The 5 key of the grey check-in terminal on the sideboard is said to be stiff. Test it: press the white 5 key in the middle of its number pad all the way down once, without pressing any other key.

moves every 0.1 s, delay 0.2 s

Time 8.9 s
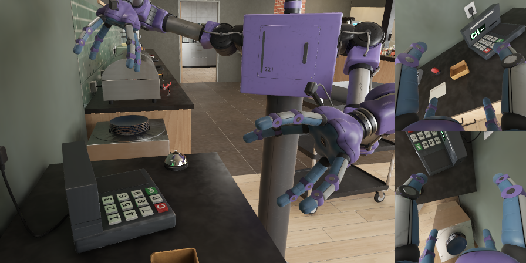C518 R427519495474594479427495568195t500390679i609500679m500609679r391500679 L537561385410539480470479593195t500610679i610500679m500390679r390500679

hold
Rt500509504i495500502m500495502r505500502
Rt500544512i477502509m500477509r523501509
Rt500583508i450504512m499450512r550502512
Rt500607487i440505509m499440509r560503509
Rt500590472i445503502m499445502r555503502
Rt500551475i468502499m500467499r532502499
Ri492501500m500493500r508501500
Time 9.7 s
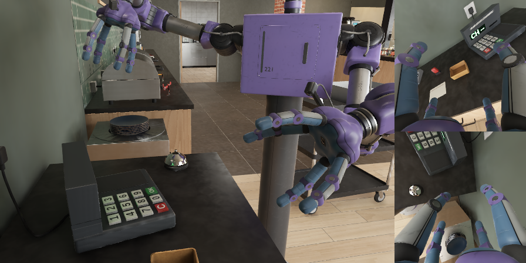C518 R427519495474594479427495568075t500473688i567504691m499567691r433502691 L537561385410539480470479593195t500610679i610500679m500390679r390500679

Rt500506495i499500499m500499499r501500499
Rt500496503i492498490m500493490r507499490
Rt500485511i485496468m501490468r513497469
Rt500479514i496495450m501496450r504497450
Ri506497457m501503456r495498457
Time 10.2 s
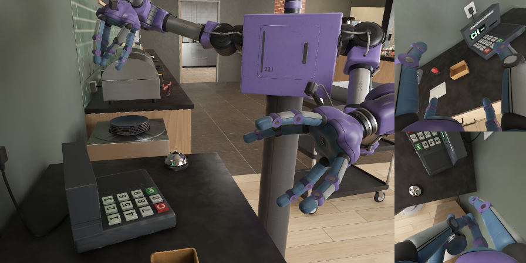C518 R427519495474594479427495568000t500524664i535505688m499535688r465504688 L537561385410539480470479593195t500610679i610500679m500390679r390500679

Rt500489506i512499474m500501471r489499474
Rt500495503m500506493
Ri504500496m500504496r496500496
hold
R500501496499500498500
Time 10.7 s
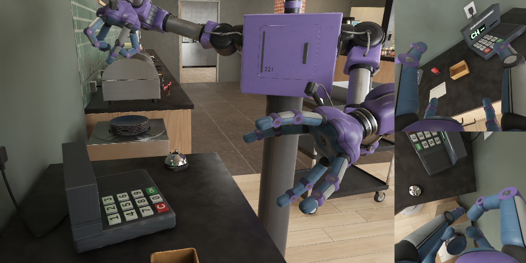C518 R427519495474594479427495568010t500501678i533500634m500531635r467500634 L537561385410539480470479593195t500610679i610500679m500390679r390500679

R501503489496500495500t500498500
R501505483494500491500
R501507477492500488500t500500499
R502507473490501486500t500501500
R502507469489502484500t500501500
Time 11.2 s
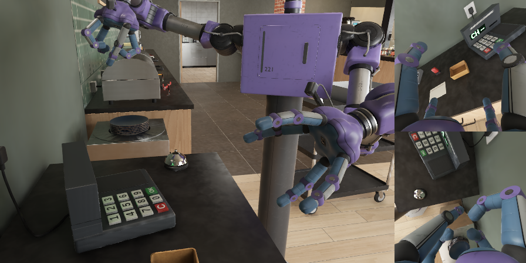C518 R428520491481595475427503568015t500499679i534500632m500534632r466500632 L537561385410539480470479593195t500610679i610500679m500390679r390500679

R502508468489502484500
R503508468489503484500
R503508468488503483500
R502509468488504483500
R503509469488504484500
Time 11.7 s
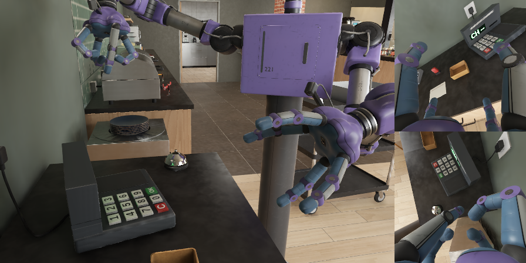C518 R430524477503592461433531567014t500500679i534500632m500534632r466500632 L537561385410539480470479593195t500610679i610500679m500390679r390500679

R503508470488504484500
R503508471488505484500
R503508471488506485500
R504508473488506485500
R504508475488507485500
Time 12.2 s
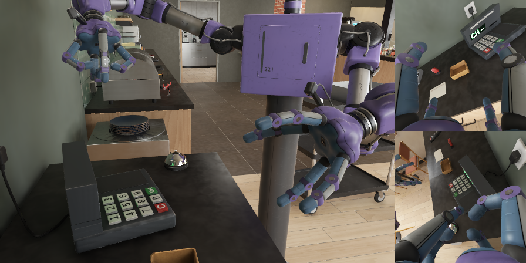C518 R433529458527576441455564562014t500500679i534500632m500534632r466500632 L537561385410539479470479593195t500610679i610500679m500390679r390500679

R504509476488508485500
R504509478489508485500
R504509480489509486500
R505508482489510486500
R506508485489511486500
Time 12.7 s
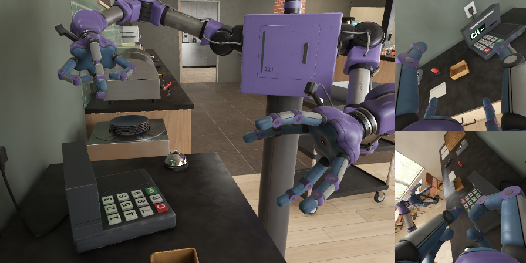C518 R435532445536553424483584551014t500500679i534500632m500534632r466500632 L537561385410539480470479593195t500610679i610500679m500390679r390500679

R505507487490512487500
R505507490491513488500
R506507492492513488500
R507506494493514488500
R507506495494515489500
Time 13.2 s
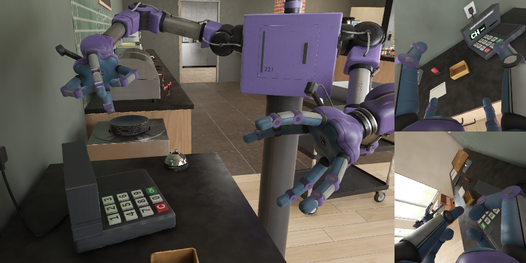C518 R437536436529531409513593535014t500500679i534500632m500534632r466500632 L537561385410539480470479593195t500610679i610500679m500390679r390500679

R507506497496516489500
R506506498497516488500
R506505499499516488500
R506506499500515489500
R506507499502514489500
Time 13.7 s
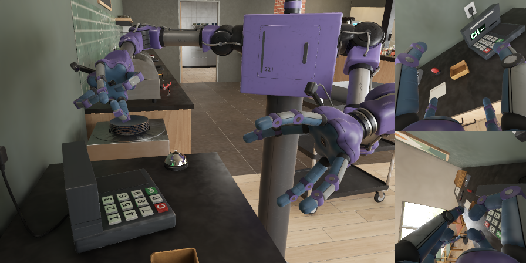C518 R440539434508518402541589520014t500500679i534500632m500534632r466500632 L537561384410539480470479593195t500610679i610500679m500390679r390500679

R506508498505513488500
R507508497507511488500
R506508496509509488500
R505509496510507489500
R505510495511506490500
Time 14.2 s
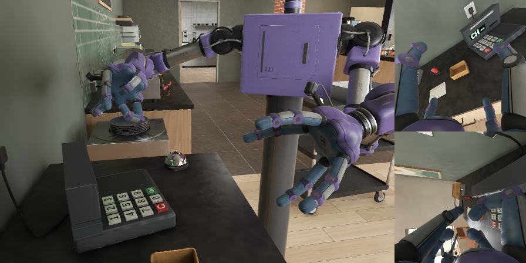C518 R442542433488525404563577512014t500500679i534500632m500534632r466500632 L537561385410539480470479593195t500610679i610500679m500390679r390500679

R505511493513505490500
R505512491514504490500
R504514490514503490500
R504517489515503490500
R504520487516503490500
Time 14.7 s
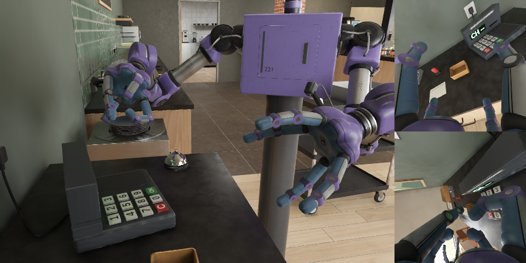C518 R445549430486547413578559520014t500500679i534500632m500534632r466500632 L537561385410539479470479593195t500610679i610500679m500390679r390500679

R504522485517503490500
R503526484518503492500
R503530482519504493500
R506535480519506495500
R507538479518508497500
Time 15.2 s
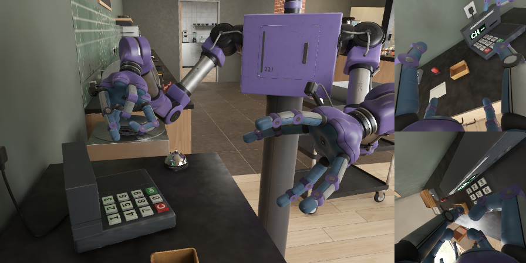C518 R448560424494571430588537530014t500500679i534500632m500534632r466500632 L536561385410539479470479593195t500610679i610500679m500390679r390500679

R508539480517510499500
R508537483515510501500
R507532487512509502500
R505525491509508502500
R503519494507506502500
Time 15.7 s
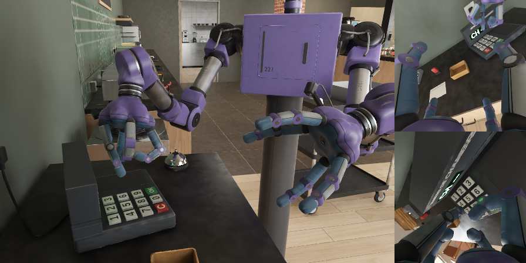C518 R452580414492590456593522528014t500500679i534500632m500534632r466500632 L537561385410539479470479593195t500610679i610500679m500390679r390500679

R502513495505504502500
R501509497503503501500
R500504499
hold
hold
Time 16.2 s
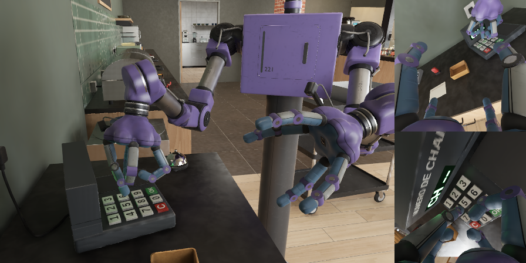C518 R455589411487594468595521522014t500500679i534500632m500534632r466500632 L537561385410539480470479593195t500610679i610500679m500390679r390500679

R500501500
R499504500
R499506500
R500506501
R500505501
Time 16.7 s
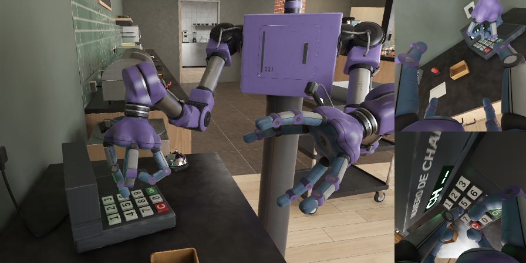C518 R454590411486594468595521522014t500500679i534500632m500534632r466500632 L537561385410539480470479593195t500610679i610500679m500390679r390500679

R500505500
R500506500
R500506500
R500505500
R500505500
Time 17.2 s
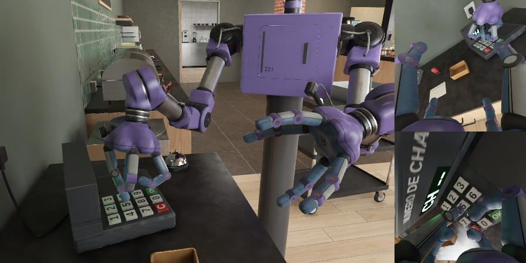C518 R454593411487594468595521522014t500500679i534500632m500534632r466500632 L537561385410539480470479593195t500610679i610500679m500390679r390500679

R500505500
R500505500
R500506500
R500507500
R500506500
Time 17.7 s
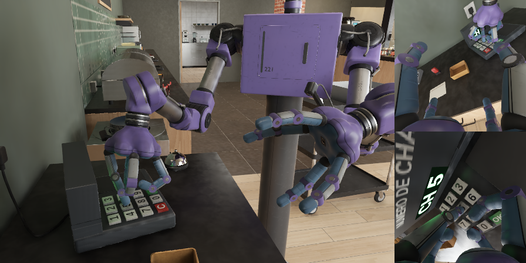C518 R454596411486594468595521521014t500500679i534500632m500534632r466500632 L537561385410539480470479593195t500610679i610500679m500390679r390500679

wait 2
R501498500t500498501
R502489501
R503479502499500500500
R505472503498500501500
R510467506498500501500t500501500
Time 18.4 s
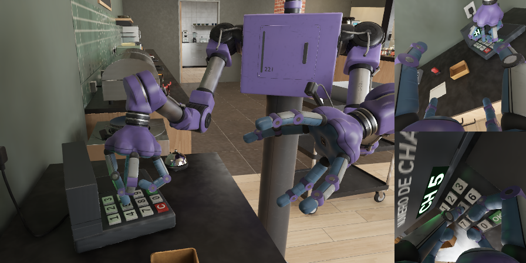C518 R454594411486594468595521522015t500500679i534500632m500534632r466500632 L537561384410539480470479593195t500610679i610500679m500390679r390500679

R515464509497500501500
R519464513497500501500t500501499
R521468515498500501500t500499500
R521474514499500501500t500499500
R520480512499500501500
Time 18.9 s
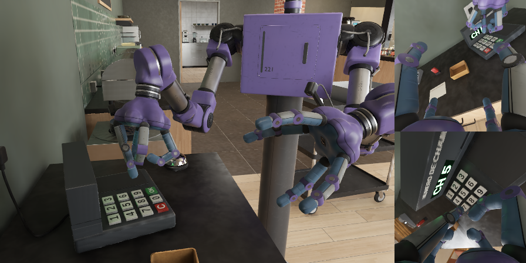C518 R461577415484592463595525520014t500500679i534500632m500534632r466500632 L537561385410539480470479593195t500610679i610500679m500390679r390500679

R515486509t500501500
R510491506
R505496503
hold
Rt500499500
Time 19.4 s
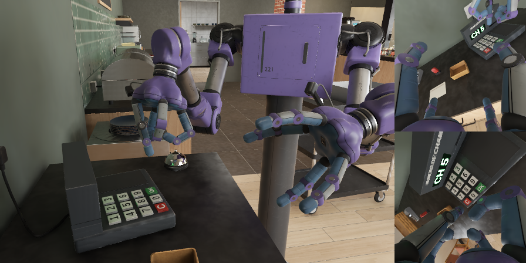C518 R469566421482590461594527519015t500500679i534500632m500534632r466500632 L537561385410539480470479593195t500610679i610500679m500390679r390500679

hold
Rt500500499
hold
hold
hold
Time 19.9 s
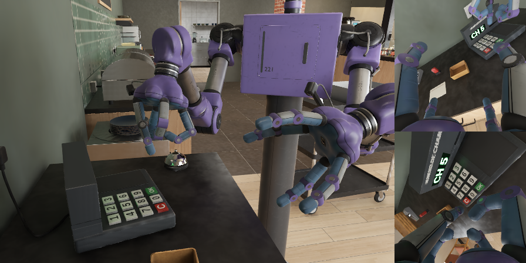C518 R470566421483591461594526520015t500500679i534500632m500534632r466500632 L537561385410539480470479593195t500610679i610500679m500390679r390500679

Rt500500501
hold
hold
hold
hold
hold
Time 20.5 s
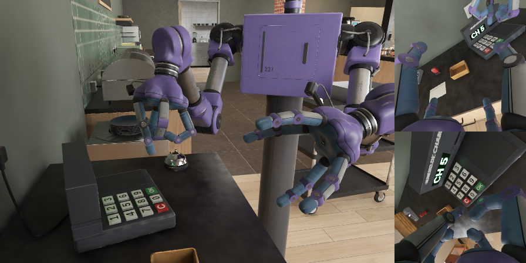C518 R470566421483591461594526520014t500500679i534500632m500534632r466500632 L537561385410539480470479593195t500610679i610500679m500390679r390500679

hold
hold
hold
hold
hold
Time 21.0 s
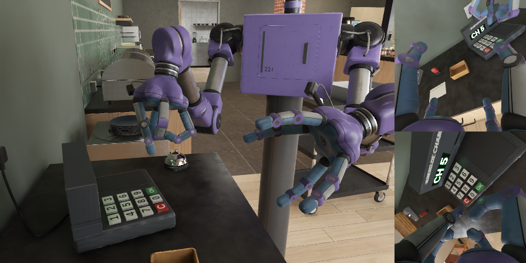C518 R470566421483591461594526520014t500500679i534500632m500534632r466500632 L537561385410539480470479593195t500610679i610500679m500390679r390500679

done
